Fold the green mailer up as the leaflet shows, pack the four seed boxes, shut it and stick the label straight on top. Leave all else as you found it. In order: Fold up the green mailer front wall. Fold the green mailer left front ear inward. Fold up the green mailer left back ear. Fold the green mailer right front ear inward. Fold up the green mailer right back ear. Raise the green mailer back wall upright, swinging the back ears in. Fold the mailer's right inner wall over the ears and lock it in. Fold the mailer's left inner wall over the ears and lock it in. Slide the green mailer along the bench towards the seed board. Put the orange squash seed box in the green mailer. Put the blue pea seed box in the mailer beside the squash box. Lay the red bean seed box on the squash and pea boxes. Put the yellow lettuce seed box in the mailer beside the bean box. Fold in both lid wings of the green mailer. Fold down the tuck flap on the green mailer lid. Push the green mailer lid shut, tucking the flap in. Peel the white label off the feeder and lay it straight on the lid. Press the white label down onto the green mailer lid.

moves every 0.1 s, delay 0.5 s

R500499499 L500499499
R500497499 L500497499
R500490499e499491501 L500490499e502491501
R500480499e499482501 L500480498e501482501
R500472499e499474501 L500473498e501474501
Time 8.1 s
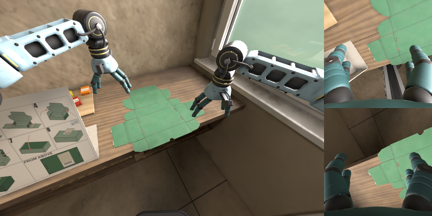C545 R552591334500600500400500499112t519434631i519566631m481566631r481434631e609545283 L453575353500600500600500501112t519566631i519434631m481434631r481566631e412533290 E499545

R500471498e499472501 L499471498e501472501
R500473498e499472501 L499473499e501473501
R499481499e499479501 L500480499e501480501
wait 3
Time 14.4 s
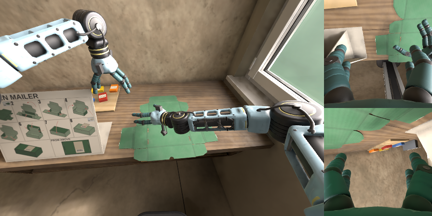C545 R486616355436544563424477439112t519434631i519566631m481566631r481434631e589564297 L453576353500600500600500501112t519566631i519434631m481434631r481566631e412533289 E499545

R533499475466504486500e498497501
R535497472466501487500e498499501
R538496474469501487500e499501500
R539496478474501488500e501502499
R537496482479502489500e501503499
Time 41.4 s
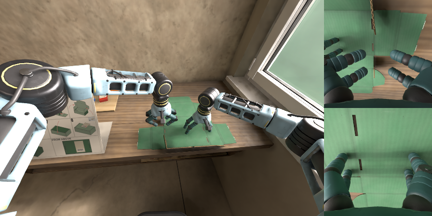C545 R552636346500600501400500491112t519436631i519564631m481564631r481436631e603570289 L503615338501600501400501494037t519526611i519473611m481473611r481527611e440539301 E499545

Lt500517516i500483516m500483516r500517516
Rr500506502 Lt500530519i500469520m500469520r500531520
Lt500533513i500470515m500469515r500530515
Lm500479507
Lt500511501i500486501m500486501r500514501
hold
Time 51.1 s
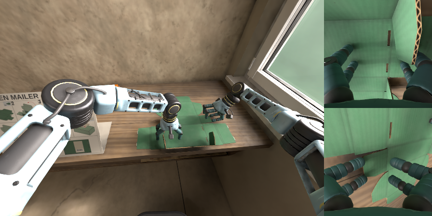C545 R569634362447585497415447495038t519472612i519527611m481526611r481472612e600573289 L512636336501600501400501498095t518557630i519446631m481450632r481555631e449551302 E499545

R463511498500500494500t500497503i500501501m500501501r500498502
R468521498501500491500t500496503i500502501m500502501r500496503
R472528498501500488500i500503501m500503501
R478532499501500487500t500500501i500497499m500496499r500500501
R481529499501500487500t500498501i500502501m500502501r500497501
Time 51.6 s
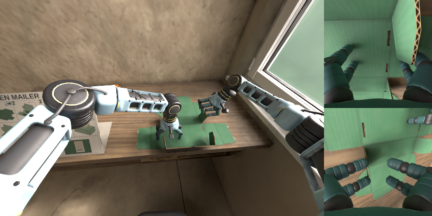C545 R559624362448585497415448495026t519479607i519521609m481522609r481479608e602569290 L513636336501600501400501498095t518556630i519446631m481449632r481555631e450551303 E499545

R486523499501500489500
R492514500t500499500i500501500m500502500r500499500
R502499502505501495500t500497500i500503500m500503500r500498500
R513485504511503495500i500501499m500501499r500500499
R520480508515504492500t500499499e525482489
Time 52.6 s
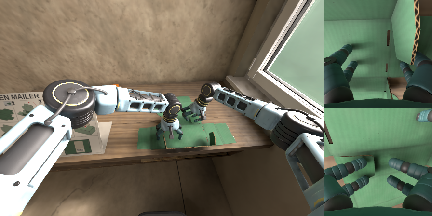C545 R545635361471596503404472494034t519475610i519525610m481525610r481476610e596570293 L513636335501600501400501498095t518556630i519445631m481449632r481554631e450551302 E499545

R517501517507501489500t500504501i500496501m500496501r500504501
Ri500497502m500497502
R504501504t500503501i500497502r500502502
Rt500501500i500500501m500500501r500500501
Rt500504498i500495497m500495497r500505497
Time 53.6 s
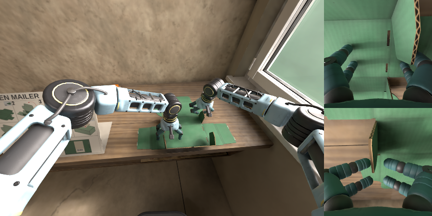C545 R560632373498596527400499494019t519482609i519516609m481517609r481483608e598564293 L513636335501600501400501498095t518556630i519445631m481449632r481555631e450551302 E499545

Rt500502499i500497499m500497499r500503499
Rt500500501i500501501m500501501r500499501
R500501500t500502499i500496499m500496499r500503499
Rt500499501i500501501m500501501r500499501
Rt500502499i500497499m500497499r500503499
Rt500503501i500499502m500499502r500501502
R500500501t500502499i500497499m500497499r500503499
Rt500505497i500493496m500493496r500506496
Rt500506495i500490493m500490493r500510493
Rt500505497i500492495m500492495r500508495
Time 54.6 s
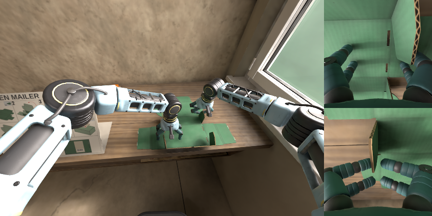C545 R560632373498596527400499494009t519486608i519511608m481511607r481488607e598564293 L513636335501600501400501498095t518556630i519445631m481449632r481555631e450551302 E499545

Ri500495498m500495498r500505498
R500500500t500504498i500495497m500495497r500505497
Rt500505498i500494497m500494497r500506497
Ri500493496
Rm500493496r500507496
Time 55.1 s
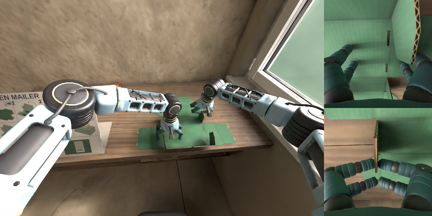C545 R560631373498596527400499494000t519491606i519506606m481506605r481493605e598564293 L513636335501600501400501498095t518556630i519445631m481449632r481555631e450551302 E499545

Rt500505497
hold
Ri500492495
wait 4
R500501501
R500502502
hold
hold
R500501500
R500497496502500500500
R500493491504500500500
R501489485506500500500
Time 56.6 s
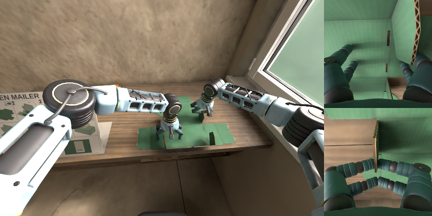C545 R560631373498596527400499494000t519492607i519505607m481505606r481494606e598564293 L513636336501600501400501498095t518556630i519445631m481449632r481555631e450551302 E499545

R501489482506500500500
R501490481506500501500
R501492480505500501500
R501495479505500501500
R501497478505500500500
R501499477506500500500
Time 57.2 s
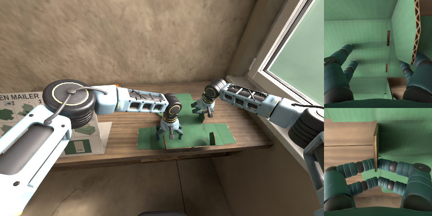C545 R560629371498595531400500494000t519491607i519505607m481505606r481494606e602563290 L513636335501600501400501498095t518556630i519445631m481449632r481555631e450551302 E499545

R501502477506500500500
R501505478506500501500
R501507478505500501500
R501510480505500501500
R501511482505500500500e510500487
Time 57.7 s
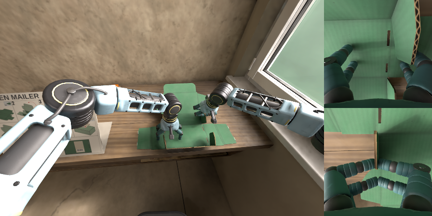C545 R561626363497592539400500494000t519491607i519505607m481505606r481494606e610562284 L513636335501600501400501498095t518556630i519445631m481449632r481555631e450551302 E499545

R501512484505500500500
R501511487504500500500
R500510490
R500509494501500500500
Rt500506496i500491492m500492495r500506500
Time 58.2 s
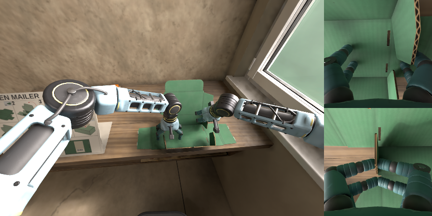C545 R561627354497588548400500494000t519491607i519505607m481505606r481494606e616562276 L513636335501600501400501498095t518556630i519445631m481449632r481555631e450551302 E499545

hold
hold
Rr500504502 L499509498i500499500
Rt500505497i500492493m500493496r500503503 L499504498t500500501i500498500m500495500r500502501
Ri500493493m500494497r500502504 L499493499t500502501i500497500m500493500r500503501
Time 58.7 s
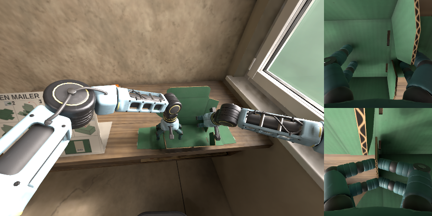C545 R562629350497585553400500494000t519491608i519505608m481506607r481495603e619563273 L513636336501600501400501498095t518556630i519445631m481449632r481555631e450551303 E499545

Rt500504497m500495497r500501504 L499482499t500500501i500499500m500495500r500502500
Rr500500505 L498480499
Rt500503498i500495497r500503502 Lt500496500i500503500m500502500r500497500
Rm500495498 L497495499t500497501i500505501m500504501r500496501
Rr500502502 L497498499t500497500i500504500m500503500r500496500
Ri500495496m500496498 L497499499t500497499i500504499m500503499r500496499
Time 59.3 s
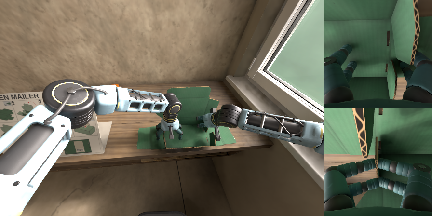C545 R562629349497584554400500494000t519492608i519506608m481506607r481495603e619563272 L513636335500600501400500498097t518557631i519444631m481446632r481555631e450551302 E499545

L497499499499499500500i500503499r500497499
Lt500497499i500504499m500503499r500496499
L497500499t500495500i500505500m500504500r500495500
L497500499t500495500m500505500
L497500499t500497501i500504501r500496501
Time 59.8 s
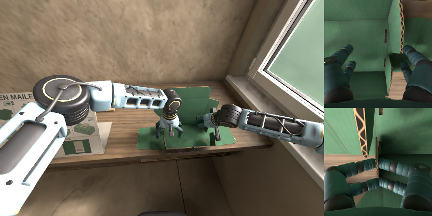C545 R562629349497584554400500494000t519492608i519506608m481506607r481495603e619562271 L512630335501600501400501498091t518554632i519447632m481446632r481554632e448548302 E499545

L497499499t500494500i500510500m500509500r500491500
L497499499i500505500m500505500r500495500
L497499499i500504500m500505500r500496500
L497500499500499500500t500498500i500503500m500504500r500497500e501497500
L497500499t500494500i500509500m500510500r500491500
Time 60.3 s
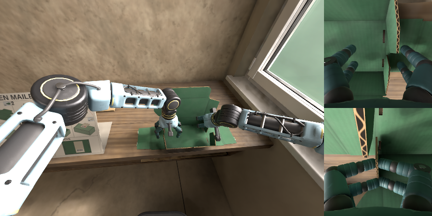C545 R562629349497584554400500494000t519492608i519506608m481506607r481495603e619562271 L511630334501600500400501497079t518548631i519453631m481451631r481548631e447548302 E499545

L497500499t500495500i500505500m500505500r500495500
L497499500t500495500m500505500r500496500
L497499500t500497500i500504500m500504500r500496500
L497499500t500494500i500510499m500510499r500490499
L497499499i500505500m500505500r500495500
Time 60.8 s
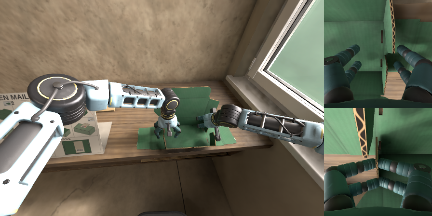C545 R562629349497584554400500494000t519492608i519506608m481506607r481495603e619562271 L510630334500600500400500497067t518542631i519459631m481458631r481541631e446547302 E499545

L497500499t500495500m500503500r500497500
L497500499499499500500t500497500i500504500m500504500r500496500
L497500499t500496500i500502500m500503500r500498500
L497499499i500505499m500505499r500495499
L497499499t500496500i500503500m500503500r500497500
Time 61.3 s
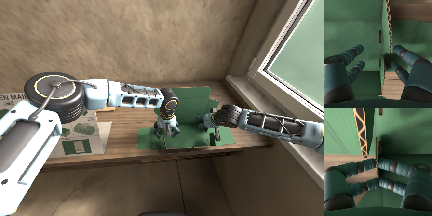C545 R562629349497584554400500494000t519492608i519506608m481506607r481495603e619562271 L509629334500600500400500496052t518535631i519467631m481467631r481533631e446546302 E499545

L497499499i500504499m500504499r500496499
Lt500494499i500509499m500509499r500491499
L497500499t500495500i500504500m500504500r500496500
L497499499t500495500i500503501m500503501r500497501
L497499499500499501500t500499501i500498501m500499501r500501501
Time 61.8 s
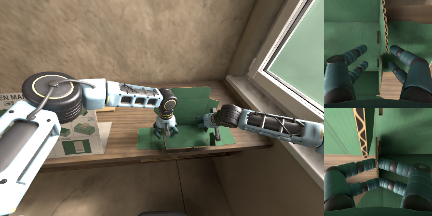C545 R562629349497584554400500494000t519492608i519506608m481506607r481495603e619562271 L508629334500600499400500495040t518529631i519473631m481473631r481528631e445546302 E499545

Lt500497499i500505499m500505499r500495499
Lt501500500i500501500m500500501r500500501
Ri500495495r500501503 L499500500500500500500t500496499i500505499m500505499r500495499
Lt500497501i500502501m500502501r500498501
Lt500498500i500503500m500504499r500496499
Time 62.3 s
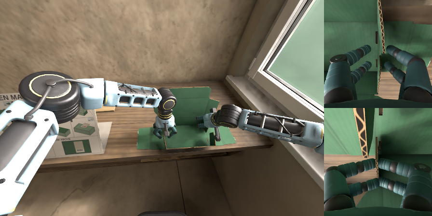C545 R562629349497584554400500494000t519492608i519506608m481506607r481495603e619562272 L507629333500600499400500495027t518522631i519479630m481479630r481521630e443545302 E499545

Lt500499501i500500501m500501501r500499501
Lt500499500
L500500500m500499500
Lt500496498i500506498m500506498r500494498
Lt500495500i500505500m500504500r500496500
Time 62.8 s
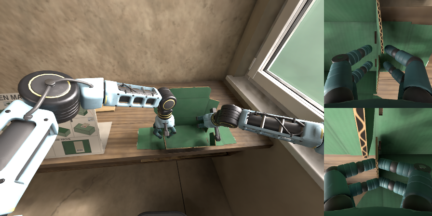C545 R562629349497584554400500494000t519492608i519506608m481506607r481495603e619562272 L507629333500600499400500495020t519519631i519482630m481482631r481518631e443545302 E499545

Lt500498500i500504499m500504499r500495499
Lt500496498i500507497m500507497r500492497
L500500500t500499500i500502500m500501500r500498500
Lt500496499i500506498m500505498r500495498
Lt500499502i500500502m500500502r500501502
L500500499t500501501i500499501m500500501r500500501
Lt500498499i500503499m500504499r500495498
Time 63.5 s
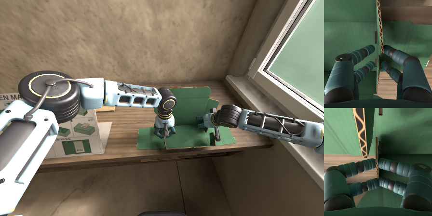C545 R562629349497584554400500494000t519492608i519506608m481506607r481495603e619562271 L507629333500600499400500495011t519514631i519487631m481487631r481513631e444545302 E499545

Lt500493497i500511496m500511496r500488495
Lt500492497i500512495m500511495r500488495
Lm500510496
Li500508497
L500500500
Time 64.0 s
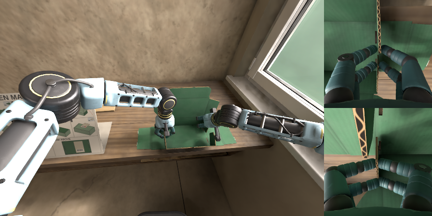C545 R562629349497584554400500494000t519492608i519506608m481506607r481495603e619562271 L507629333500600499400500495005t519512631i519490630m481490630r481510631e444545302 E499545

hold
Lr500489495
L500503501503500500500
Rt500502498i500496497m500497498 L501507502507500500500
Rt500501499i500499499m500499499r500500501 L501510503510500501500
Rt500499500i500501500m500501500r500499500 L501512503510500501500
Rt500497500i500503500m500503500r500497501 L501510503
Rt500497500i500503500
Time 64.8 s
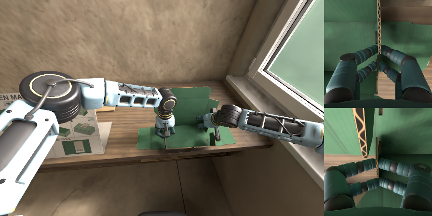C545 R562629349497584554400500494000t519492608i519506608m481506607r481495603e619562272 L507629333500600499400500495000t519509630i519494629m481492630r481507630e444545302 E499545

R499503500r500497502
Rt500497500i500505500m500505500r500493504 L499504500
Rt500497501m500505501r500489508 L501508500
R500502500t500495500i500507500m500507501r500484509 L504512501
R501503500t500496501i500505501r500482511 L506516501
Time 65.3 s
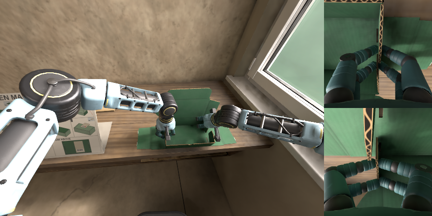C545 R562629349497584553400500494001t519490608i519508608m481508607r481495601e619563272 L508632335499599510400499494000t518509630i519494629m481492630r481506630e445544302 E499545

Rt500494500i500506501m500506501r500481510 L506517501
Rt500496501r500495503 L506516499e509508500
R499497498t500496500i500505500m500505500r500500499 L505515498
R500493497i500503500m500503500r500503498 L505516498500500499500
R501487496t500497500i500504500m500504500r500500498
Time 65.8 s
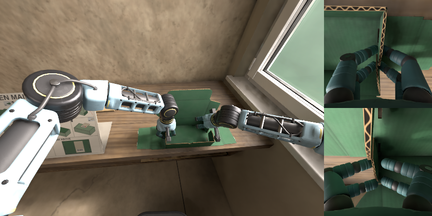C545 R561629349497585553400500494012t519485609i519514608m481514608r481491602e619563272 L509633335499599511400500494000t518509630i519494629m481492630r481506629e446545302 E499545

R501483495
R501482494
R501487496 L503515498
hold
hold
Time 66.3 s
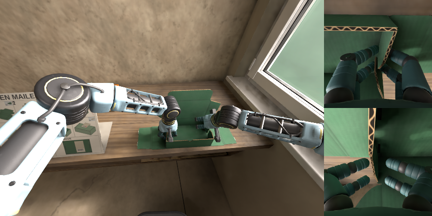C545 R562629349497585553400500494025t519479609i519521609m481520609r481478610e620563272 L511635336499599511400499494000t518510629i519495629m481492630r481507630e450547302 E499545

hold
hold
hold
hold
R502501501
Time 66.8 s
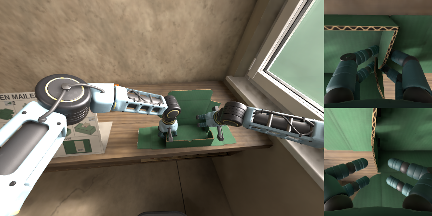C545 R562623347497585553400500494030t519477609i519523609m481523609r481477609e621561270 L511635336498599510400499495000t518511629i519496629m481492630r481507630e450547302 E499545

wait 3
Lt500491497i500509495m500512494r500488494
L504513498t500488496i500514492m500518491r500482491
Lt500487495i500515491m500518490r500481490
L504512498
Li500514492
hold
hold
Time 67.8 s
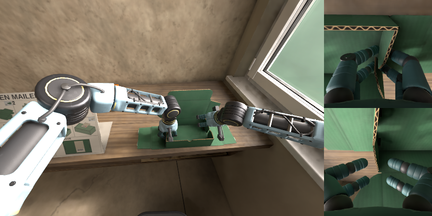C545 R562623347497585553400500494030t519477609i519523609m481523609r481477609e622561270 L511635336498599510400499495000t518511629i519496629m481492630r481507630e450547302 E499545

R516498495491500507500t500498500i500502500m500502500r500498500 L504511498
R531496489483499513500t500497502i500503502m500503502r500497502
R543496486477498518500
R547498487475497520500
R548507491475495519500t500499500
R548517495476494518500i500501500
R550530499477493517500
